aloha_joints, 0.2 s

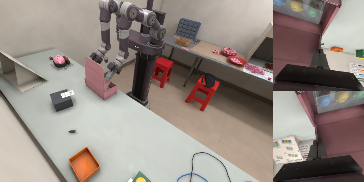R joints -18 47 22 111 23 -51 1, 528 -104 172, 77 -6 -63, 8 100 1, 7. L joints -16 52 11 119 18 -52 1, 530 111 175, 77 3 -64, -5 100 -1, 4. Torso joints 829. Base. Camera 1021 692 739, -64 -41 -66, -62 78 12
[-0.279, 0.908, 0.200, 2.069, 0.313, -0.914, 0.022, 0.04, -0.322, 0.818, 0.389, 1.939, 0.397, -0.889, 0.010, 0.07, 0.829, 0.000, 0.000, 0.000]

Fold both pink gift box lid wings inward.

[-0.282, 0.911, 0.202, 2.067, 0.309, -0.921, 0.022, 0.03, -0.324, 0.818, 0.389, 1.938, 0.392, -0.887, 0.010, 0.05, 0.829, 0.000, 0.000, 0.000]
